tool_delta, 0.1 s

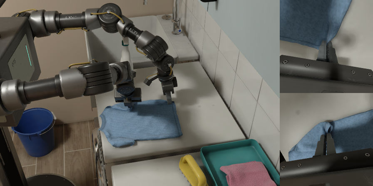R -67 976 1195, 6 90 42, 100 -4 -6, 4. L 107 980 1224, 14 99 -4, -7 5 100, 3. Base. Camera 995, -2 61 80, 100 3 0

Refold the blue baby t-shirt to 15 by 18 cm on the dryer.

R499498501500500500502 L500498501500500500497 B500500500
